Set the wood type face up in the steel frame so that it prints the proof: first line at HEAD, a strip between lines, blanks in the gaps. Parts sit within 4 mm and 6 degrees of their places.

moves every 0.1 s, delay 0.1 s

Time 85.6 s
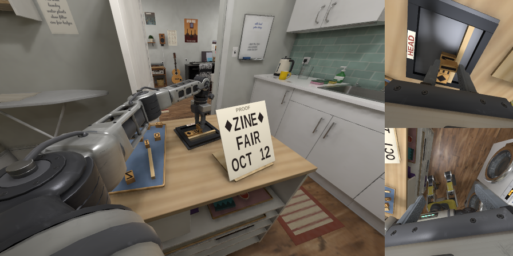C531 R575499243500600500570500429110e580473178 L512588397500600499551499414039e466538342 E545532

L505502505
L501501502501501500500
hold
hold
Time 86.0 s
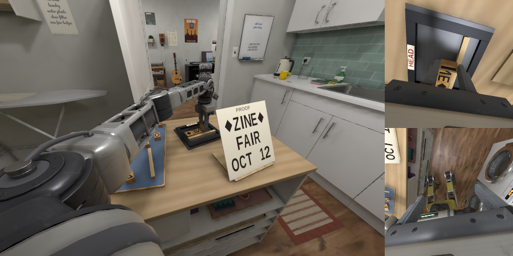C531 R575499243500600500570500429110e580473178 L515589400500600500546500411039e473538341 E545532

hold
L500500500
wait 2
L500501500
L500502500
L499504500
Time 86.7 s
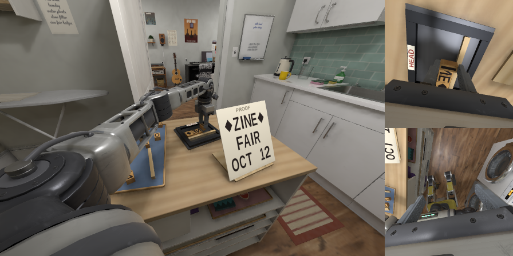C531 R575499243500600500570500429110e580473178 L515590400500600500546500411039e473538341 E545532

L499505500
L500506500
L501506500
L500505500
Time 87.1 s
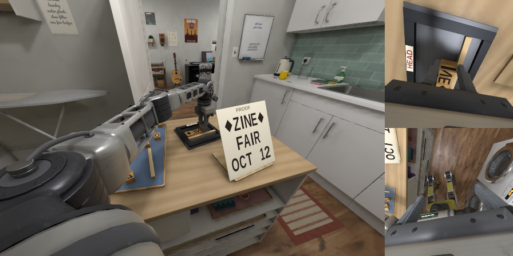C531 R575499243500600500570500429110e580473178 L515592400500600500546500411039e473539341 E545532

L500505500
L499506500
L499506500
L499505500
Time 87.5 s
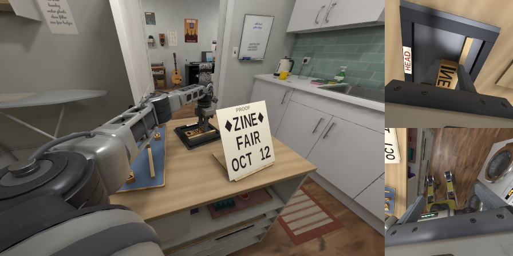C531 R575499243500600500570500429110e580473178 L515594400500600500546500411039e473540341 E545532

L499505499
L499504499
L499503500
L500502500
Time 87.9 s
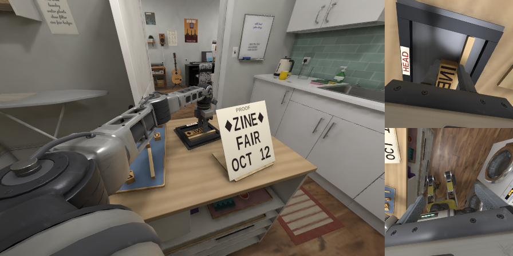C531 R575499243500600500570500429110e580473178 L515596400500600500546500411039e472541341 E545532

hold
hold
L500501500500500500510
L500501500500500500506
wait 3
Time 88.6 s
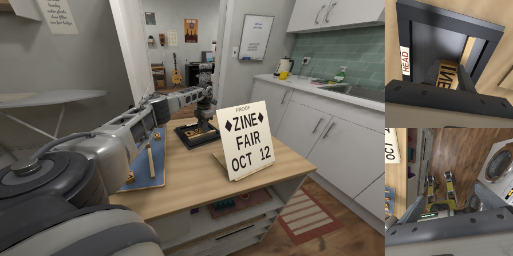C531 R575499243500600500570500429110e580473178 L514596400500600500546500411039e472541342 E545532

hold
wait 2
L500496500
L500493500
L498489498
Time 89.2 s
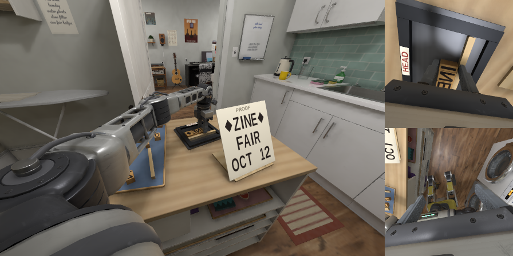C531 R575499243500600500570500429110e580473178 L514596400500600500546500411045e471541341 E545532

L496486495
L488486488499499501500
L479488478
L469492468499499501500
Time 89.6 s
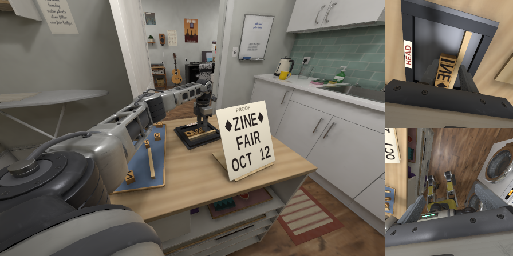C531 R575499243500600500570500429110e580473178 L512591397500600500547500412045e466539342 E545532

L462496460499499502500
L458499454498499502500
L455500451498499502500
L453500450497499502500
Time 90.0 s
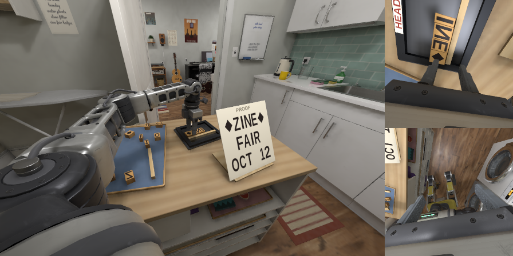C531 R575499243500600500570500429110e580473178 L497588381497600499548501412045e440539339 E545532

L453500450497498503500
L454500450
L454500450498499502500
L453501450497499503500
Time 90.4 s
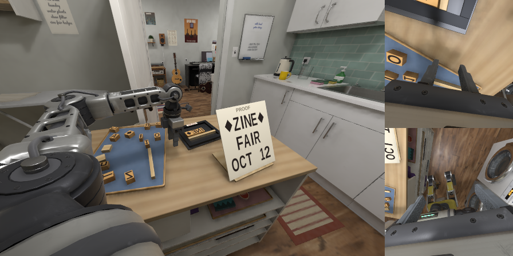C531 R575499243500600500570500429110e580473178 L476588359494600497550501413045e416536326 E545532

L453502450497499503500e459491453
L455503451497499502500
L458505454498499502500
L464506462498499502500
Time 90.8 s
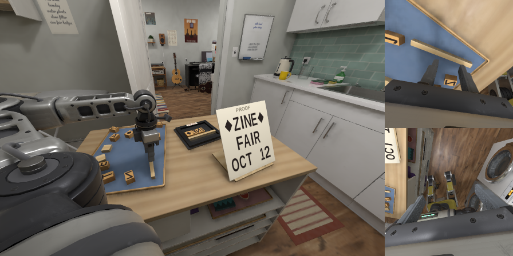C531 R575499243500600500570500429110e580473178 L456589338491599495551500414045e399532306 E545532

L473505471498499501500
L484503483499499501500
L492503492
L497502497
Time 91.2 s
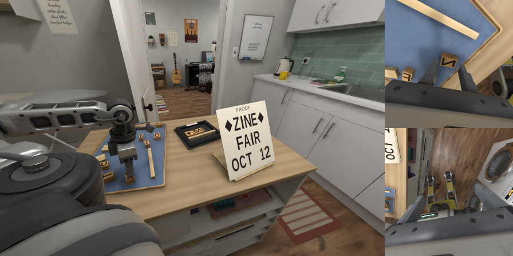C531 R575499243500600500570500429110e580473178 L444591325489599493552500415045e391527289 E545532

hold
hold
L499503501499500500507
L498507501
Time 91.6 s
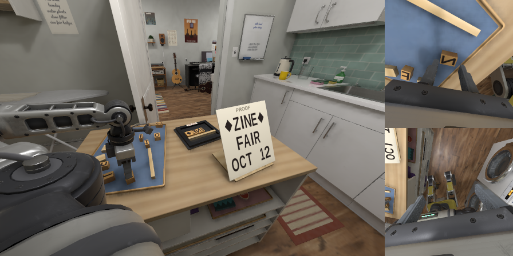C531 R575499243500600500570500429110e580473178 L444592325488599493552500415045e391527288 E545532

L499511500
L500512500e500504502
L500510500
L500506501
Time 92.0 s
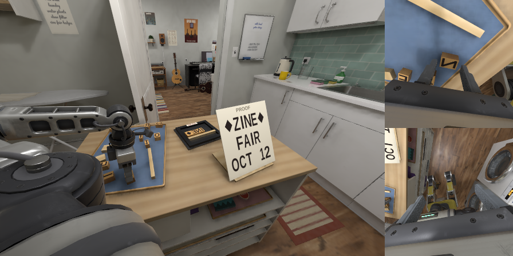C531 R575499243500600500570500429110e580473178 L443596325488599492552499415052e391528289 E545532

L500503500
hold
hold
hold
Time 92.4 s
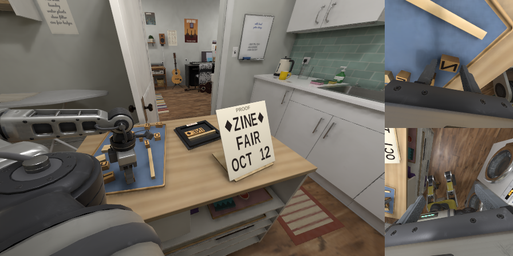C531 R575499243500600500570500429110e580473178 L443598325488599492552500415052e391528289 E545532

L500500500500500500481
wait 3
L500500500500500500494
hold
hold
L500496500
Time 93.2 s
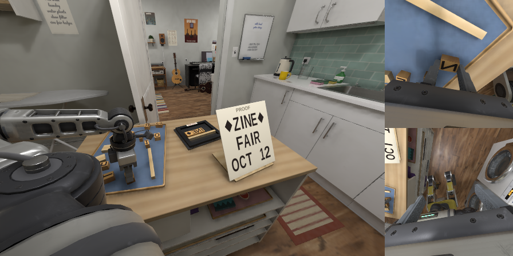C531 R575499243500600500570500429110e580473178 L443597325488599492552500415039e391528289 E545532

L500490500
L500484500
L501481501500499500500
L504481504500496500500
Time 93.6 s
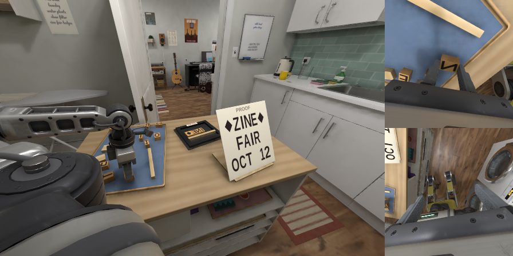C531 R575499243500600500570500429110e580473178 L443594325488599492552500415039e391528288 E545532

L508483509500490500500
L516488517500481500500
L524494525500472500500
L533499533500463500500
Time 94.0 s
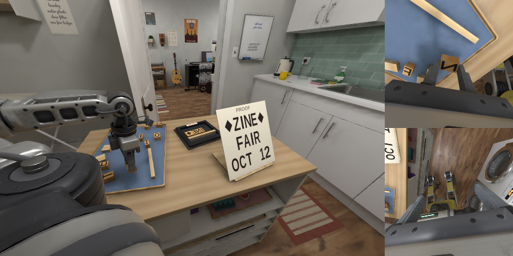C531 R575499243500600500570500429110e580473178 L447586329490599491565500424039e393528294 E545532

L539500539500456500500
L542500543500451500500
L543500544500449500500
L543500544501449500500
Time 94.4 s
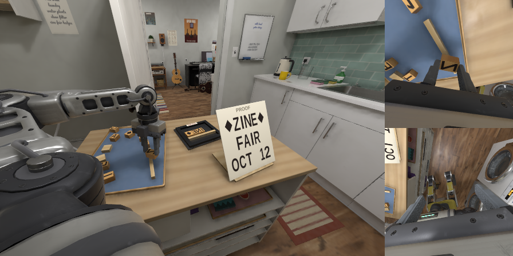C531 R575499243500600500570500429110e580473178 L463586345497599486597500477039e404532314 E545532

L543500545501449501500
L543501545501449500500
L544501545501449500500e538508527
L543500545501449500500e540503524
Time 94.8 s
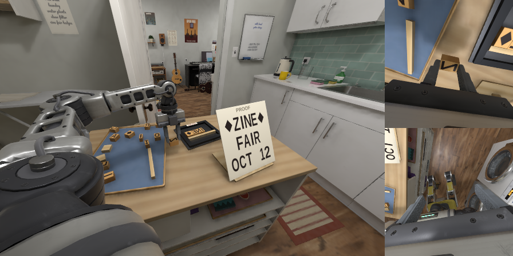C531 R575499243500600500570500429110e580473178 L482586364507599487586500551039e420537329 E545532

L543499546501449500500
L543501546501449500500
L543502545502450501500
L540503542502453501500
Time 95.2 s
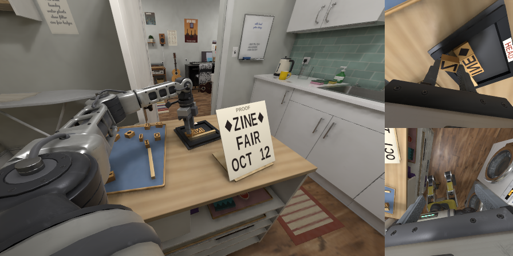C531 R575499243500600500570500429110e580473178 L501586383514599495527501596039e440539339 E545532

L535504538502458500500
L527504530501467500500
L519504522501476500500
L510503514502486500500
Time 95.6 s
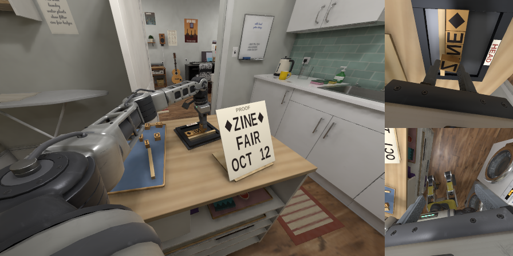C531 R575499243500600500570500429110e580473178 L517588398513599504466501594039e462539342 E545532

L504502507502493500500
L501501503
hold
hold
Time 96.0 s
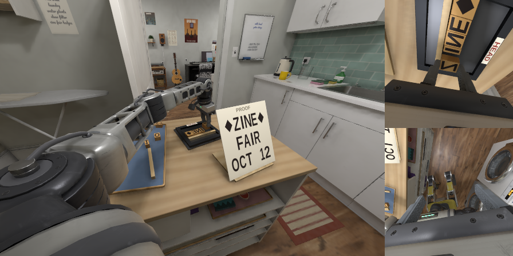C531 R575499243500600500570500429110e580473178 L520589402513599507453500588039e468539342 E545532

hold
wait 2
L500502500
L500504500
L500505499
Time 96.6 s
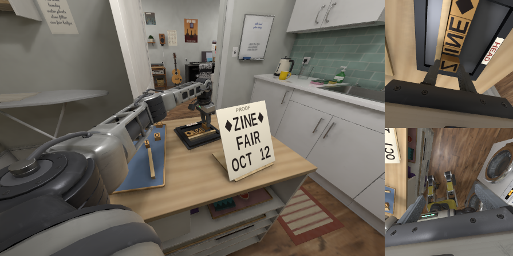C531 R575499243500600500570500429110e580473178 L520590402513599507453499589039e468539342 E545532

L500505499
L500505500
L500506501
L501506500
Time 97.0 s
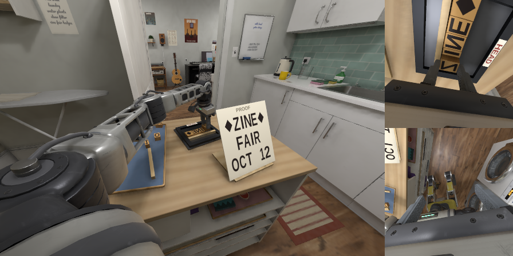C531 R575499243500600500570500429110e580473178 L520592402513599507453500589039e468540342 E545532

L500506500
L499505499
L498505499
L498505499
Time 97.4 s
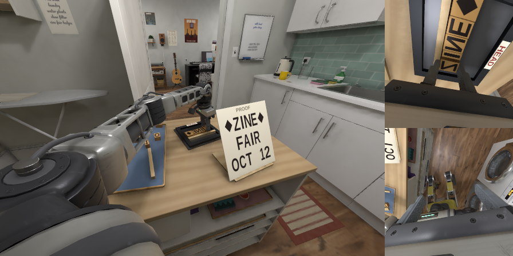C531 R575499243500600500570500429110e580473178 L519594402513599507453499589039e467542342 E545532

L499504500
L500503500
hold
hold
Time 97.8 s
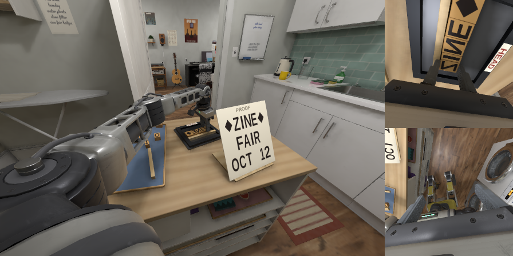C531 R575499243500600500570500429110e580473178 L519596402513599507453500589039e467542342 E545532

hold
L500500500500500500510
L500500500500500500506
hold
hold
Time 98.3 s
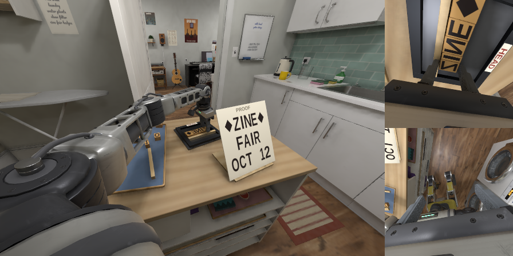C531 R575499243500600500570500429110e580473178 L519596402513599507453500589045e467542342 E545532

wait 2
L500497500
L500494500
L498490500500501500500
L493487500500502500500
L482486499500504500500
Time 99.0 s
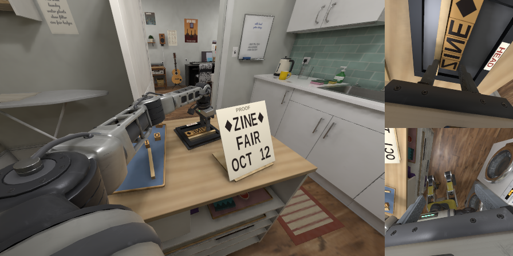C531 R575499243500600500570500429110e580473178 L519594402513599507454499589045e466541342 E545532

L469488497500507500500
L454492496500511499500
L443497495500514499500
L436499494500515499500
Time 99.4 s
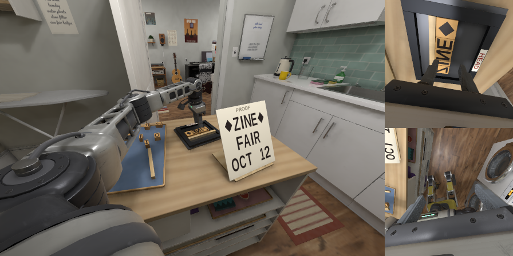C531 R575499243500600500570500429110e580473178 L506589401514599506464499593045e453540342 E545532

L434499494500516499500
L433500494499517499500
L433500494499517499500
L432500494500516499500
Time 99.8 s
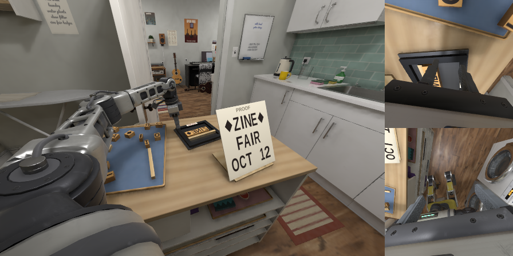C531 R575499243500600500570500429110e580473178 L478588398516599503487500599045e431539335 E545532

L432500494500516499500
L433501494499517499500
L434502494499517499500
L435503495500516499500
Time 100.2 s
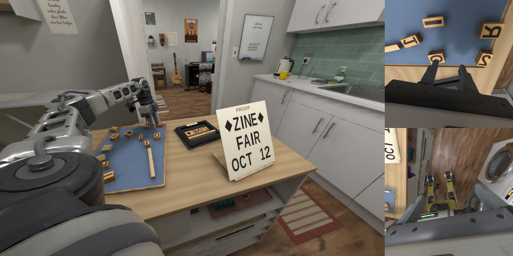C531 R575499243500600500570500429110e580473178 L448589396518598498512500599045e418537328 E545532

L439504495500515499500
L450505495500513499500
L463505497500510500500
L478504498500506500500
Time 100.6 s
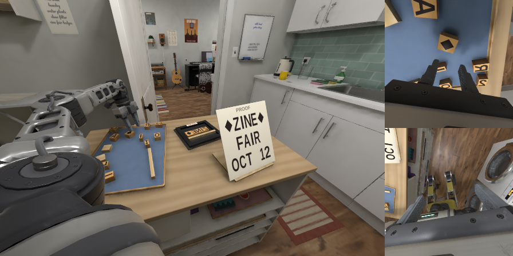C531 R575499243500600500570500429110e580473178 L422590394520598493533500594045e415536325 E545532

L490503500
hold
L499500500
L500500500
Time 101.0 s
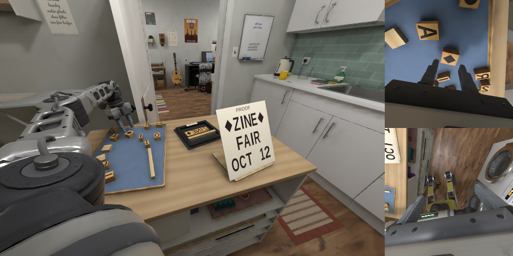C531 R575499243500600500570500429110e580473178 L416591393520598492538500592045e416537326 E545532

hold
L500501500500500500507
L500504500
L500507500
L500510500
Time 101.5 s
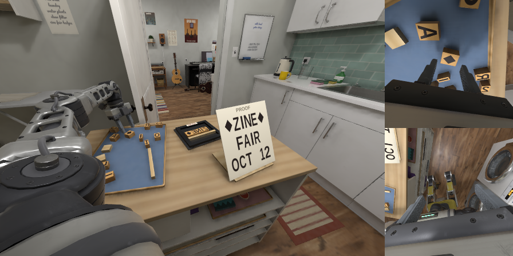C531 R575499243500600500570500429110e580473178 L416592393520598492538500593052e416537326 E545532

L499512500
L500510500
L500507500
L500503500500501500500
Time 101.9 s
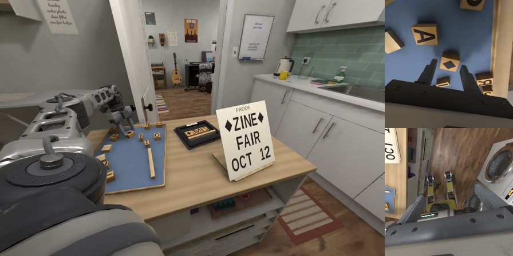C531 R575499243500600500570500429110e580473178 L416597393520598492538500593052e416538326 E545532

L500501500
hold
hold
L500500500500500500481
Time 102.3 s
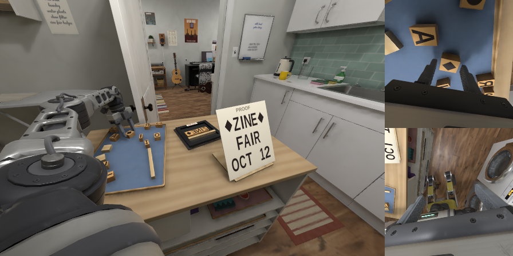C531 R575499243500600500570500429110e580473178 L416597393519598492539500592052e417538327 E545532

hold
hold
hold
L500500500500500500494
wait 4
L500495500
L500490500
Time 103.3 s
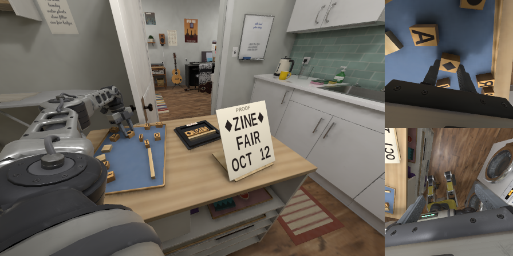C531 R575499243500600500570500429110e580473178 L416597393519598492539500592039e417538327 E545532

L501485500
L502481500
L507480501500498500500
L515482502500496500500
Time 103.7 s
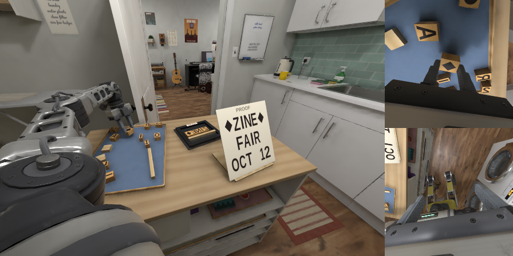C531 R575499243500600500570500429110e580473178 L416591393519598492539500592039e416537326 E545532

L530489503499493500500
L544495505499490500500
L556498507500487500500
L564499508500486500500
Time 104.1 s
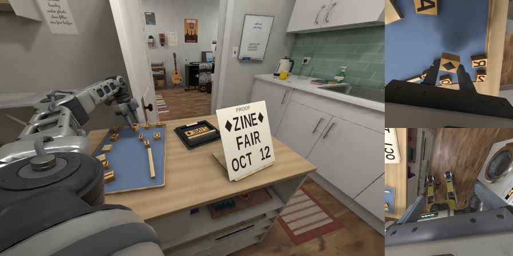C531 R575499243500600500570500429110e580473178 L428586395520598493529501596039e416536326 E545532

L569500508500485500500
L570500508500484499500e520502514
L569500508500484499500e524501515
L569500508500484500500
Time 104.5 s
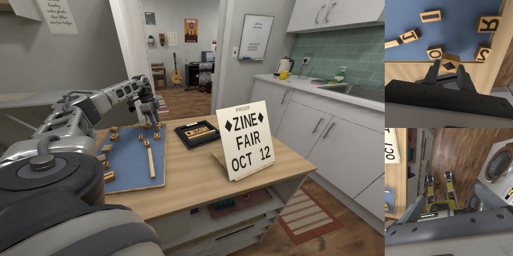C531 R575499243500600500571500429110e580473178 L457586398520598498507500600039e423538331 E545532

L569500508500484500500
L569500508500484500500
L569501508501484500500
L569502509501484500500
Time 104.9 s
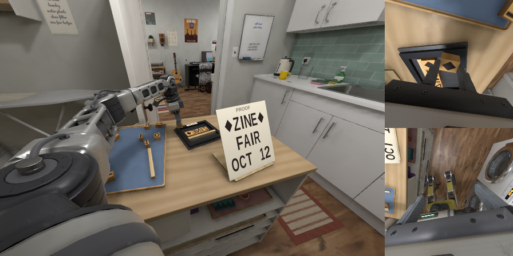C531 R575499243500600500570500429110e580473178 L487586401520598503483501599039e439539338 E545532

L566503509500485499500
L560504507500486500500
L548505505501489500500
L536504504501492500500
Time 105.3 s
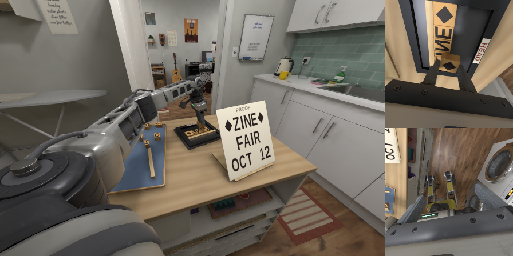C531 R575499243500600500570500429110e580473178 L516587405519598507462501592039e463539342 E545532

L520504503500495500500
L510503502
hold
hold
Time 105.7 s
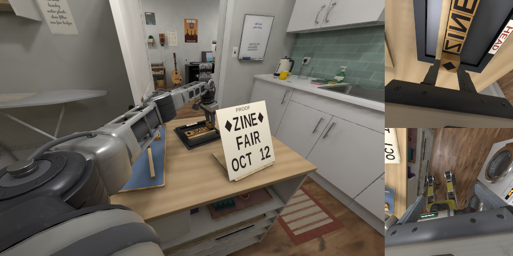C531 R575499243500600500570500429110e580473178 L527589406518598509454500589039e476539341 E545532

hold
L500500500500499500500
hold
hold
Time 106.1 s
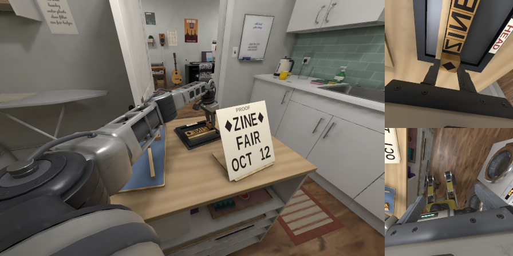C531 R575499243500600500570500429110e580473178 L527589406518598509454500589039e476539341 E545532

hold
L500502500
L500503499
L501505499
L500505500
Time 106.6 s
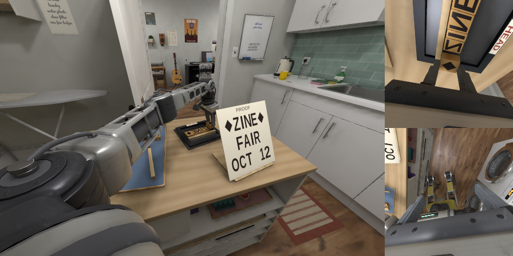C531 R575499243500600500570500429110e580473178 L527590406518598509453500589039e476539341 E545532

L500506500
L500506500
L500504500
L500502500
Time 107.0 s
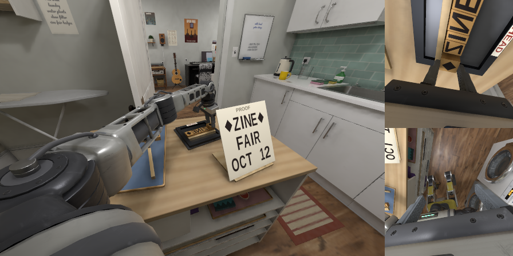C531 R575499243500600500570500429110e580473178 L527592406518598509453500589039e476540341 E545532

L499501499
L497500499
hold
L498500499
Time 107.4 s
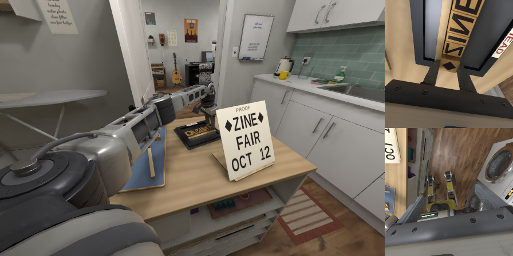C531 R575499243500600500570500429110e580473178 L526593405518598510454500589039e475541341 E545532

L500502499
L500505500
L500506500
L500506500
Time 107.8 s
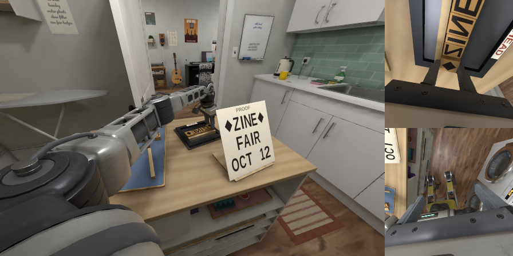C531 R575499243500600500570500429110e580473178 L526594405518598510453500589039e474541341 E545532

L500505500
L500504500
L500503500
hold
